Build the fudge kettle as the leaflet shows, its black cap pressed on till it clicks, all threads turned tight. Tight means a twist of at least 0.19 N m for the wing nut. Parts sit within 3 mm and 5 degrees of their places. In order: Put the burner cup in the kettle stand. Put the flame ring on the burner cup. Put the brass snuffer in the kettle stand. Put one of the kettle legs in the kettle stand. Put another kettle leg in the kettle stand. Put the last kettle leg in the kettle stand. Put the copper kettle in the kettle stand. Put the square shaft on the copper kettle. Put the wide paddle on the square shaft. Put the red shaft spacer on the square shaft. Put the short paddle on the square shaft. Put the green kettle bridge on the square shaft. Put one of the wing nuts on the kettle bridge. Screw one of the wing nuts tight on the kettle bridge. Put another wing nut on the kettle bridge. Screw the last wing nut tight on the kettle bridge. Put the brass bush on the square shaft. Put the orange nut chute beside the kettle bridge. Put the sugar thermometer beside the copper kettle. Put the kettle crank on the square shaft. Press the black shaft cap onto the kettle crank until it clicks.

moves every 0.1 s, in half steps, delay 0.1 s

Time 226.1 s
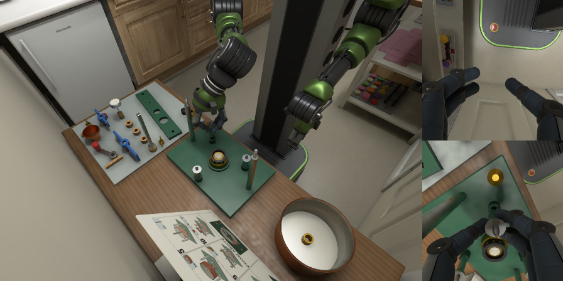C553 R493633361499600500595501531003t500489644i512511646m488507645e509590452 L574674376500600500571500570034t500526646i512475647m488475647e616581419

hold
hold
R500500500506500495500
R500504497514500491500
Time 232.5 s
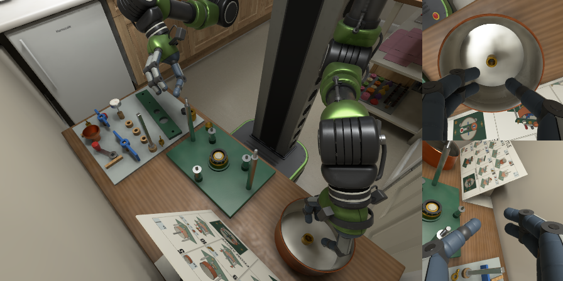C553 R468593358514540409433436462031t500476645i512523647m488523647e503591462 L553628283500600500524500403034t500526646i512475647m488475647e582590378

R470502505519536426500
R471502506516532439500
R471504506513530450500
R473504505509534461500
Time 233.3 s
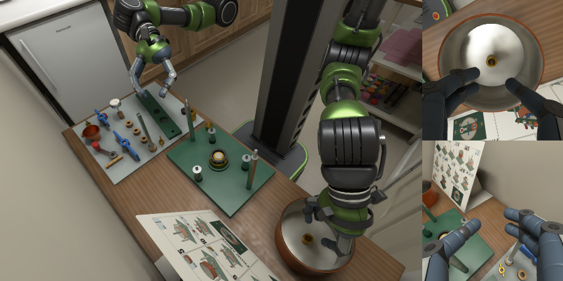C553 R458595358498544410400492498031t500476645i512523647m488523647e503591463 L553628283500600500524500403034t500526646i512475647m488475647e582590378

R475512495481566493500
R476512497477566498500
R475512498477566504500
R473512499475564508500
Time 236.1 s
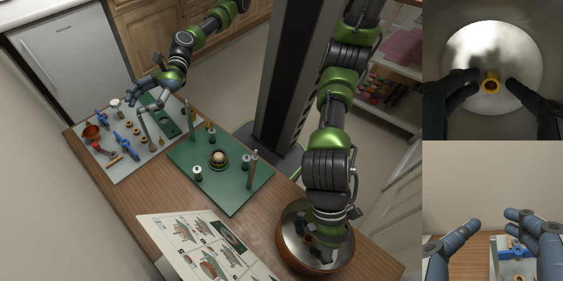C553 R445604357429517432431500572031t500476645i512523647m488523647e517590482 L553650283500600500524500403034t500526646i512475647m488475647e582591380

Lt500485495i500511497m500511497
Lt500495500i500505500m500505500
Lt500498501i500503501m500503501
Lt500499500i500501500m500501500
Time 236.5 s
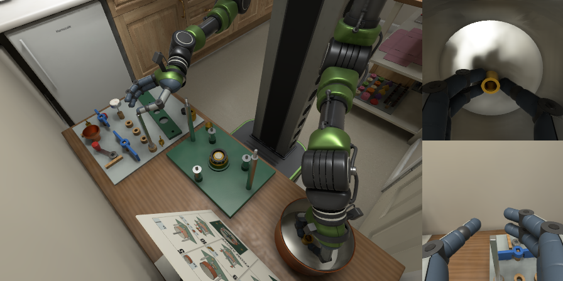C553 R445604357429517432431500572031t500476645i512523647m488523647e517590482 L553650283500600500524500403017t500517644i512483646m488482646e582591380

Lt500484492i500511495m500511495
Lt500472484i500521490m500521490
L501484502t500470482i500523489m500523489
L501456502t500471483i500524489m500524489
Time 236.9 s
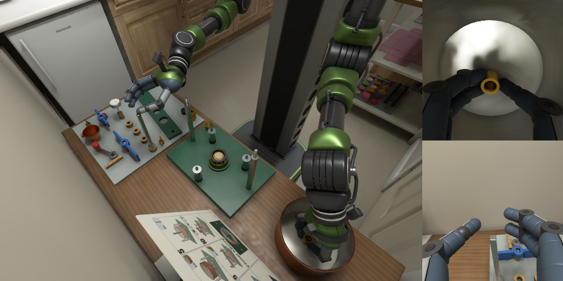C553 R445604357429517432431500572031t500476645i512523647m488523647e517590482 L553651283501600500524500403013t500514643i512484645m488484645e582591380

L500420503
L495386504
L491362511m500525488
L486354514500498500500
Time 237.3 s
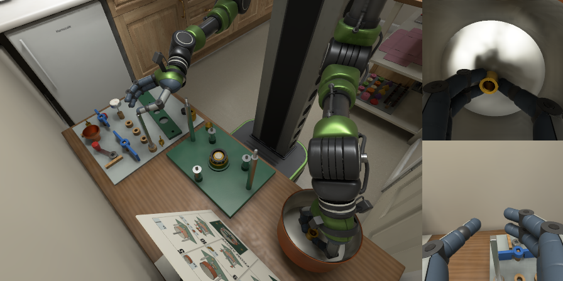C553 R445604357429517432431500572031t500476645i512523647m488523647e517590482 L553638283500600500524500403012t500513642i512484645m488484645e582591380

L480354522
L473356530499498498500
L463362539t500473485i500525488
L452370551497498500500
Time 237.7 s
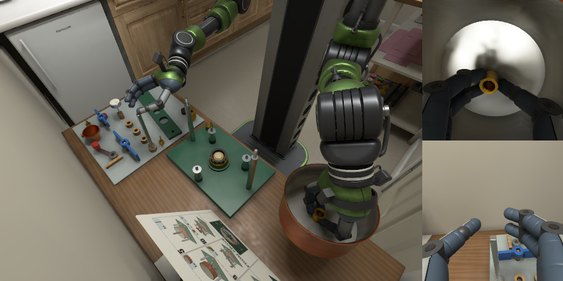C553 R445604357429517432431500572031t500476645i512523647m488523647e517590482 L550614287501600499525499403012t500513642i512484645m488484645e581590377

L441384563496500501500
L430398575
L422414584497502503500
L414430591497502505500
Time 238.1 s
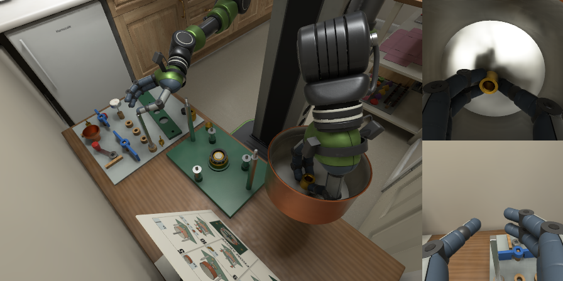C553 R445604357429517432431500572031t500476645i512523647m488523647e517590482 L540595297501600497525497403012t500513642i512484645m488484645e576589374

L410450597497502505500
L405468601497504505500
L403486603500506506500
L402506601500508506500
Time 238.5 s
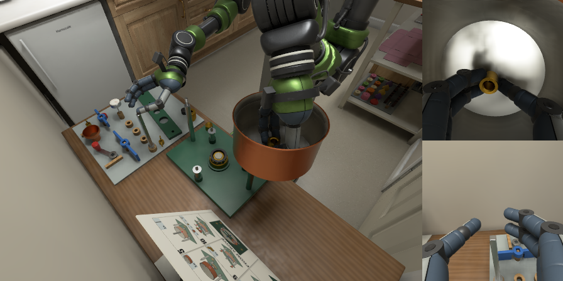C553 R445604357429517432431500572031t500476645i512523647m488523647e517590482 L524588313498600494523495403012t500513642i512484645m488484645e572589376

L404526597501506504500
L406546593503506503500
L415564585506502500500
L427584578509498495500t500474486m500526488
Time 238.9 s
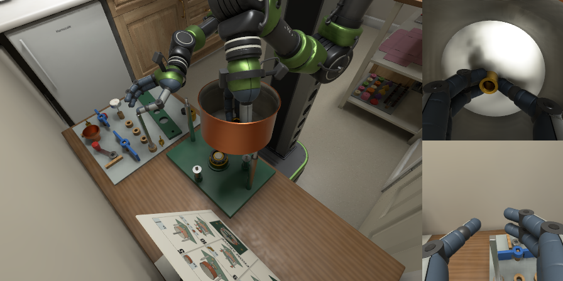C553 R445604357429517432431500572031t500476645i512523647m488523647e517590482 L508593330496600495520495402012t500513642i512484645m488484645e569589380

L448602562510494494500
L468618543508494494500
L485622523506494495500
L496612511
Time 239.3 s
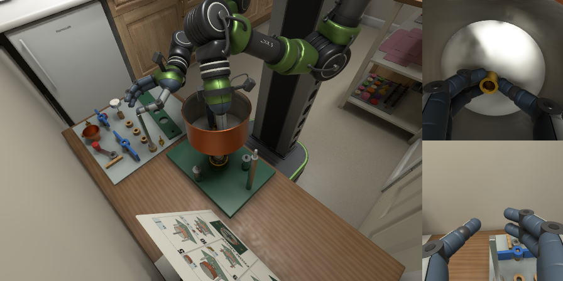C553 R445604357429517432431501572031t500476645i512523647m488523647e517590482 L499611340500600499522499403012t500513642i512484645m488484645e569589383

L501582504
L504546502
hold
hold
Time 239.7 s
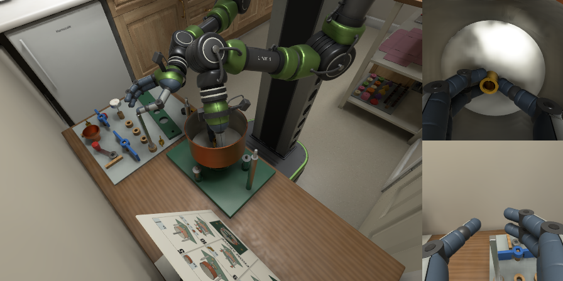C553 R445604357429517432431500572031t500476645i512523647m488523647e517590482 L499625340501600500524500403012t500513642i512484645m488484645e573590385

hold
L501494502
hold
hold
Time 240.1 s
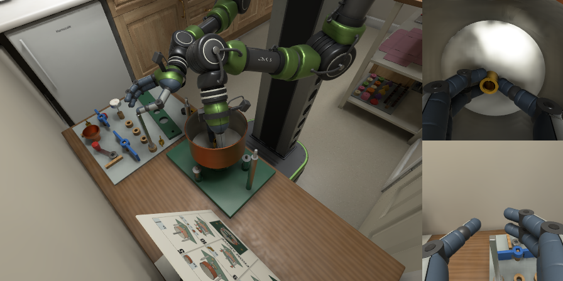C553 R445604357429517432431500572031t500476645i512523647m488523647e517590482 L499625340501600500524500403012t500513642i512484645m488484645e573590385

hold
L501492502
hold
hold
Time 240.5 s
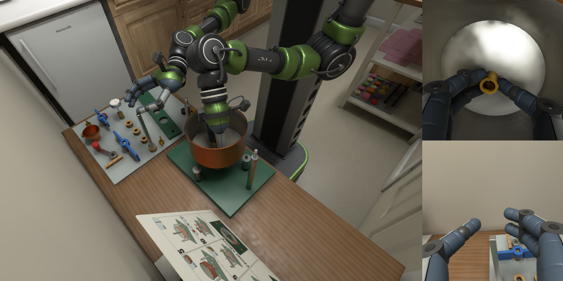C553 R445604357429517432431500572031t500476645i512523647m488523647e517590482 L499625340501600500524500403012t500513642i512484645m488484645e573590385

hold
L503500497510500505500
L505506496516500507500
L506510495516500507500
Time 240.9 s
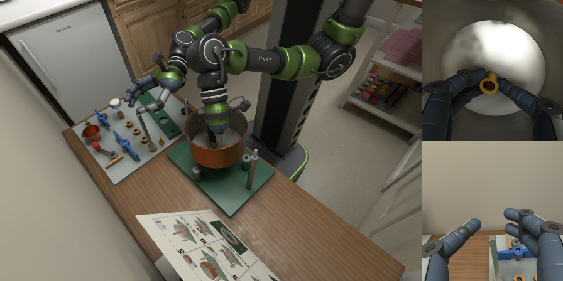C553 R445604357429517432431500572031t500476645i512523647m488523647e517590482 L499625340500600503523503403012t500513642i512484645m488484645e573590385

L503512497
L503512500
L501514502
L501514502
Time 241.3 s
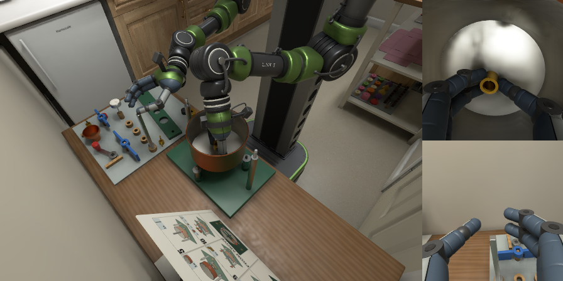C553 R445604357429517432431500572031t500476645i512523647m488523647e517590482 L499628340497600509523509403012t500513643i512484645m488484645e574590384

L501514502t500474486i500525487m500526486
L503512500
L503512500
hold
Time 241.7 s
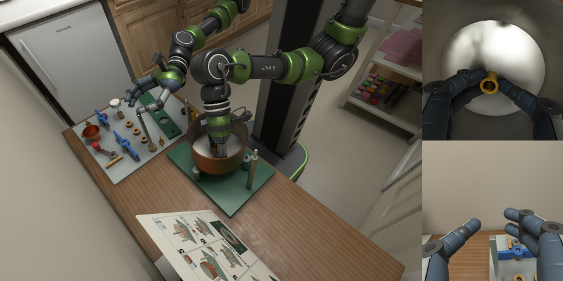C553 R445604357429517432431500572031t500476645i512523647m488523647e517590482 L499631340497600509523509403012t500514643i512484645m488484645e575590384

hold
hold
R504524499 L501502502t500486495i500513495m500514495
R507550496501498502500 Lt500499500i500501500m500501500
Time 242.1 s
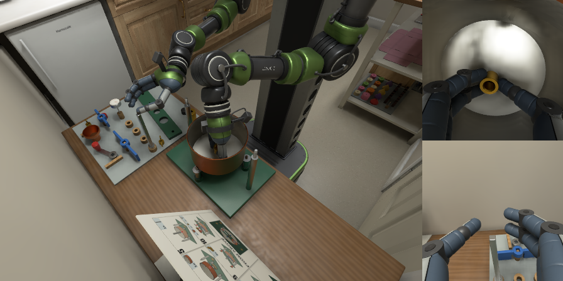C553 R445604357429517432431500572031t500476645i512523647m488523647e517590482 L499632340497600508523509403012t500514643i512484645m488484645e575590384

R507578496 Lt500501500i500499500m500499500
R504588499 Lt500502500i500498500m500498500
R501580502 Lt500503500i500497500m500497500
R501562502 Lt500507500i500494500m500494500
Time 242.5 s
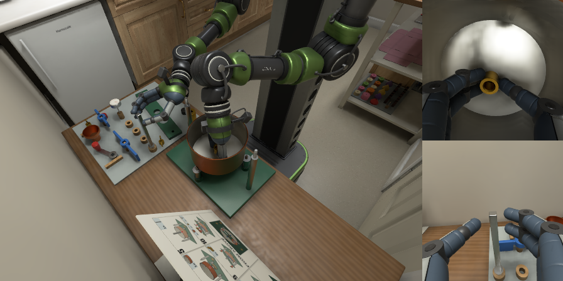C553 R446617357429517431430500572031t500476645i512523647m488523647e516590481 L499632340497600509523509403018t500516643i512482646m488482646e575590384

R501536502 Lt500510501i500492500m500492500
L503494503t500508502i500494501m500494501
R501504502 L503468503t500506502
L501436502t500504502
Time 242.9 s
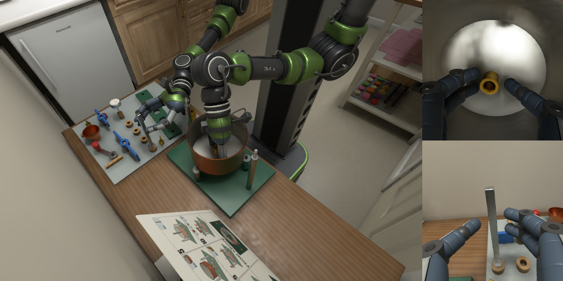C553 R446624357429517431430500572031t500476645i512523647m488523647e516590479 L499632340497600509523509403034t500525645i512474646m488474646e575590384

L500394500t500502501
L510372502498496504500
L549388508489478525500
L598422517480456548500t500499500
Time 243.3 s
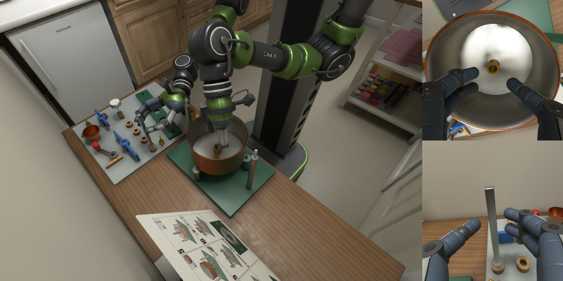C553 R446624357429517431430500572031t500476645i512523647m488523647e516590479 L499615340495600508524509403037t500528646i512474647m488474647e572590383

L636452521480434564500
L648468524487424568500
L638496524502418561500
L620526527517416551500
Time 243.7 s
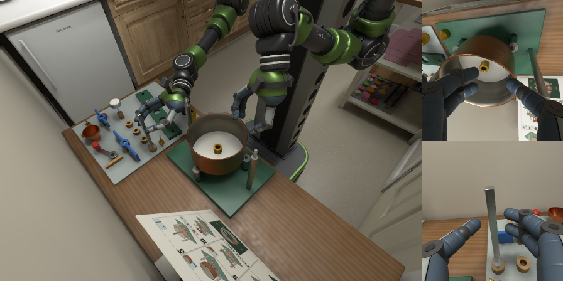C553 R446624357429517431430500572031t500476645i512523647m488523647e516590479 L520606342461591490555514417036t500527646i512474647m488474647e598590394

L598562529529418538500
L582588532537420529500
L574612537541422518500
L570624543545424509500
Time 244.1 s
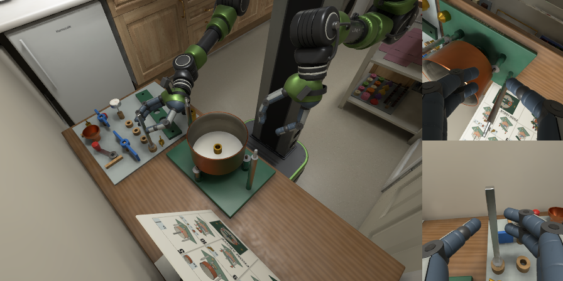C553 R446624357429517431430500572031t500476645i512523647m488523647e516590479 L536617347448583482580541456036t500527646i512474647m488474647e620582411

L568630550544426502500
L568632555544428497500
L567632561543432489500
R501500502 L569628562541434484500
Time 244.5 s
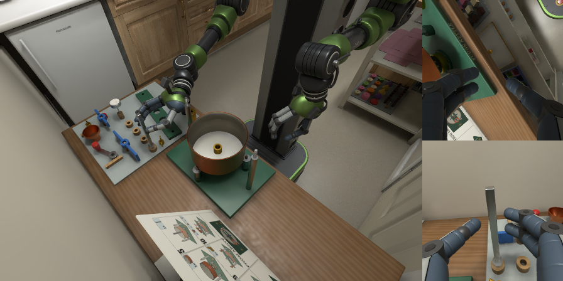C553 R446624357429517431430500572031t500476645i512523647m488523647e516590479 L548639355454587482588547505036t500527646i512474647m488474647e623578421

L570624567540436476500
L572618570538438471500
L574608571534442463500
L574596569530448459500
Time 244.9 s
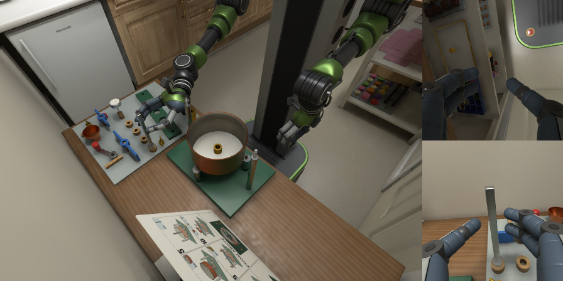C553 R446624357429517431430500572031t500476645i512523647m488523647e516590479 L561661367472596489583529548036t500527646i512474647m488474647e620578423

L568574555525458458500
L554550539519470463500
L534526521511484475500
hold
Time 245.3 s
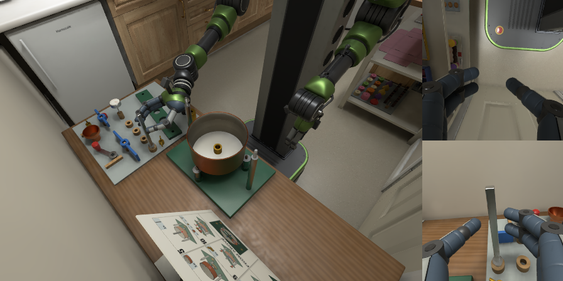C553 R446624357429517431430500572031t500476645i512523647m488523647e516590479 L572673376497600499573503569036t500527646i512474647m488474647e617580420

hold
L501500502
hold
hold
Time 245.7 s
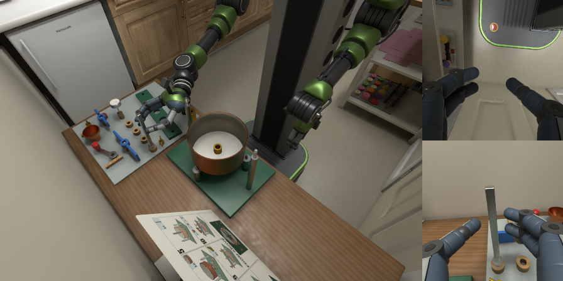C553 R446624357429517431430500572031t500476645i512523647m488523647e516590479 L574674377500600500572500570036t500527646i512474647m488474647e616581418

hold
L500500500
R502500499 L500502500
hold
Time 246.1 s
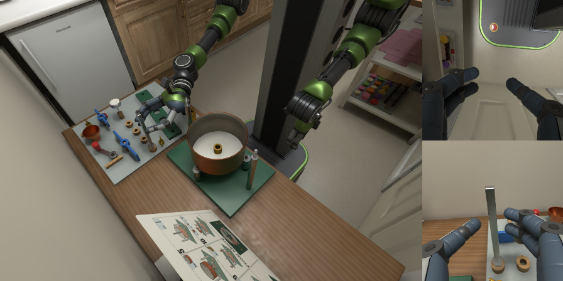C553 R446624357429517431430500572031t500476645i512523647m488523647e516590479 L573674377500600500572500570036t500527646i512474647m488474647e616581418

L500502500
hold
hold
hold
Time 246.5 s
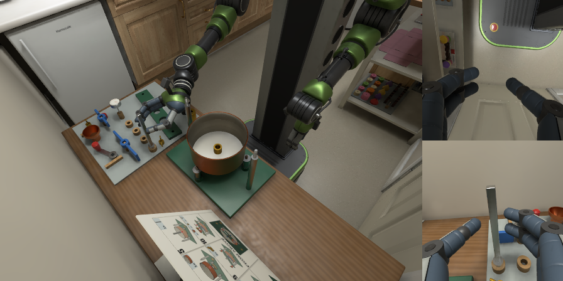C553 R446624357429517431430500572031t500476645i512523647m488523647e515590479 L573675376500600500572500570036t500527646i512474647m488474647e616581418

Rt500508500i500491500m500492500
Rt500512500i500488500m500488500
Rt500512500i500488500m500488500
Rt500503499i500497499m500497499
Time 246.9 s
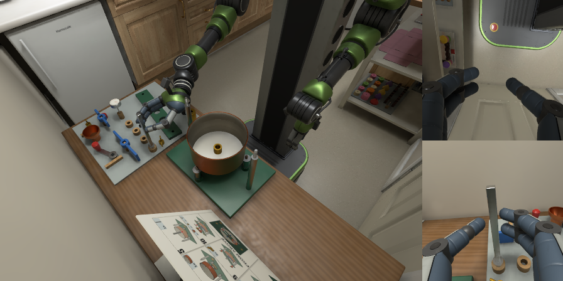C553 R446624357429517431430500572015t500484645i512515647m488516647e515590479 L573675376500600500572500570036t500527646i512474647m488474647e616581418

Rt500509496i500491497m500492497
Rt500516492i500486494m500487494
Rt500520490i500483493m500483493
Rt500518492
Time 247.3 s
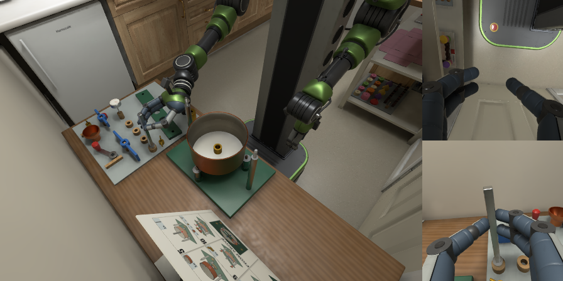C553 R446624357429517431430500572005t500489644i512510646m488511646e515590479 L573675376500600500572500570036t500527646i512474647m488474647e616581418

R500488500m500485494
R500468500
R504440499
R513418500
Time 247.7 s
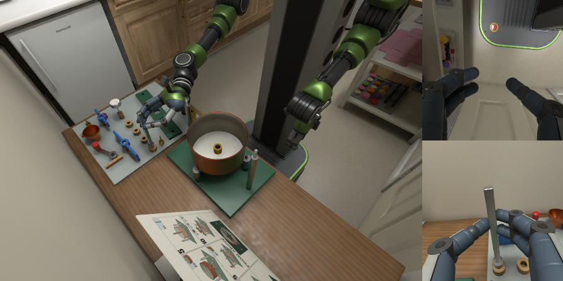C553 R446621357429517431430500572004t500489644i512510646m488511646e516590479 L573675376500600500572500570036t500527646i512474647m488474647e616581418

R527402495
R546394490
R567392483
R580396480
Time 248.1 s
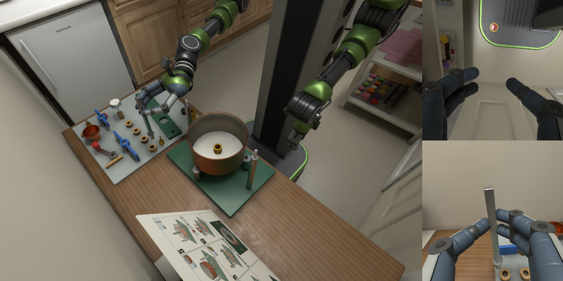C553 R451605355429518431430499572004t500490644i512511646m488511646e517590483 L573675377500600500572500570036t500527646i512474647m488474647e616581418

R590404476
R596412474
R603422473
R610438472
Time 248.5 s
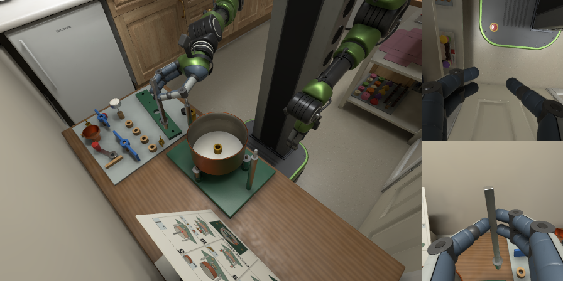C553 R467589351429518431430499572004t500490644i512511646m488511646e513589485 L573675377500600500572500570036t500527646i512474647m488474647e616581418

R616462470500502500500
R620492469
R618522469
R610550472
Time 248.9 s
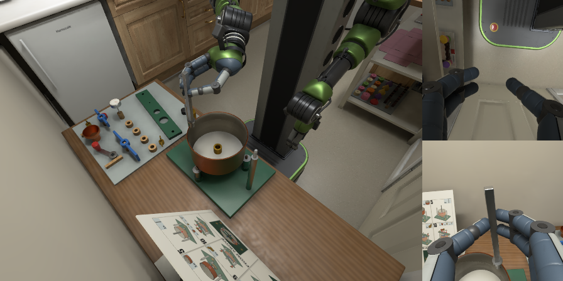C553 R487584345429518432431499572004t500490644i512511646m488511646e508590481 L573675376500600500572500570036t500527646i512474647m488474647e616581418

R584566479499500498500
R551576489
R523566496
R507542502
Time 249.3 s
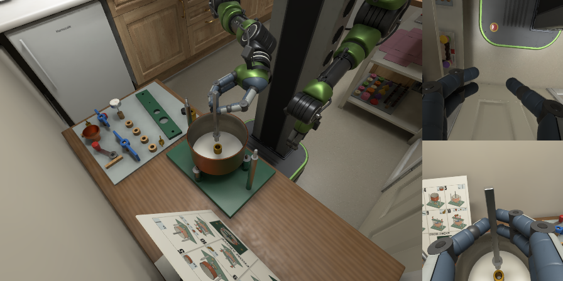C553 R500595341428518432431500573004t500490644i512511646m488511646e507591476 L573675376500600500572500570036t500527646i512474647m488474647e616581418

hold
hold
hold
R500498500
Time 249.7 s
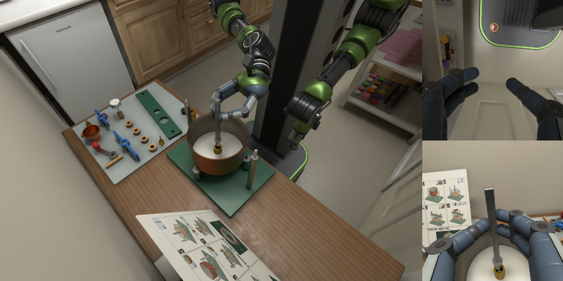C553 R500599342429518432431500572004t500490644i512511646m488511646e507591476 L573675376500600500572500570036t500527646i512474647m488474647e616581418

hold
R498502501500504500500
R496506501502508499500t500516492m500484493
R498510501502508499500
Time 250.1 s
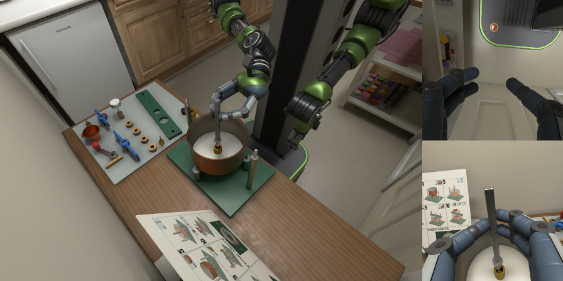C553 R500599342428518433432500573004t500490644i512511646m488511646e507591476 L573675376500600500572500570036t500527646i512474647m488474647e616581418

R498514501
R500516500
R500518500
R501520502
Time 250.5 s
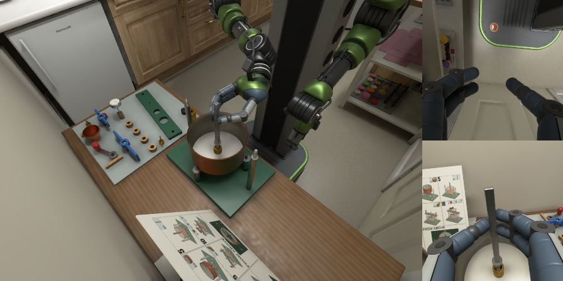C553 R500601341426519435434500575004t500489644i512510646m488511646e507591474 L573675376500600500572500570036t500527646i512474647m488474647e616581418

R500522503
R500522503
R500518503
R501512502
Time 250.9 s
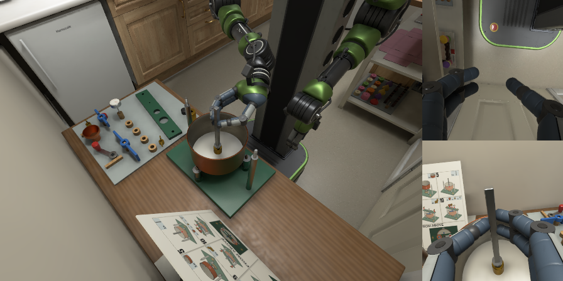C553 R500605342426519435434500575004t500489644i512510646m488511646e507591474 L573675376500600500572500570036t500527646i512474647m488474647e616581418

R501506502
hold
hold
Rt500512495i500488495m500488495
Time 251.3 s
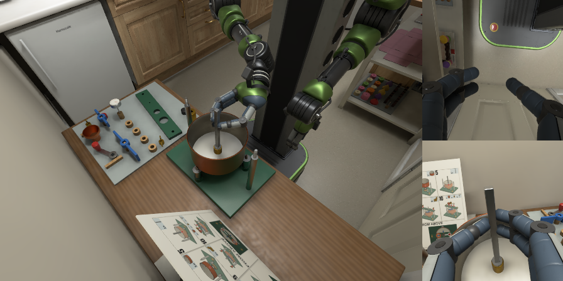C553 R500606342426519435434500575004t500489644i512510646m488511646e507591474 L573675376500600500572500570036t500527646i512474647m488474647e616581418

Rt500504498i500496498m500496498
Rt500499500i500501500m500501500
Rt500498500i500502500m500502500
Rt500497500i500503500m500503500
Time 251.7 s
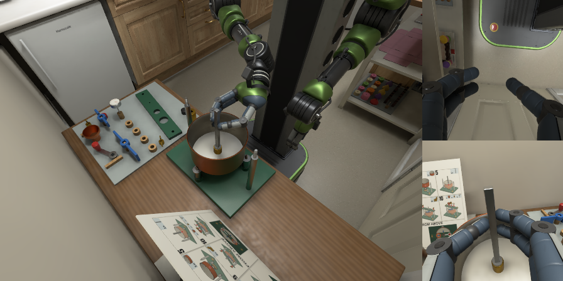C553 R500606342426519435434500575007t500488644i512512646m488512646e507591474 L573675376500600500572500570036t500527646i512474647m488474647e616581418

Rt500496500i500504500m500504500
Rt500488500i500511500m500511500
Rt500490501
Rt500492501i500508500
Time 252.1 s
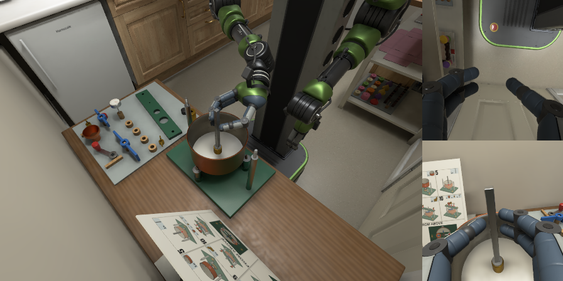C553 R500606342426519435434500575022t500480644i512519646m488519646e507591474 L573675376500600500572500570036t500527646i512474647m488474647e616581418

hold
R500496500
R500480500
R500458500
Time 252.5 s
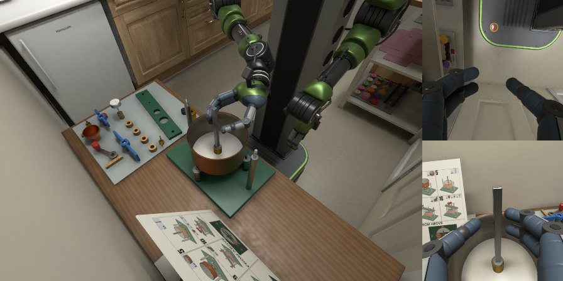C553 R500606342426519435434500575032t500475645i512524646m488524646e507591474 L573675376500600500572500570036t500527646i512474647m488474647e616581418

R498438501
R498426501
R494418502506498495500
R488420502514496488500
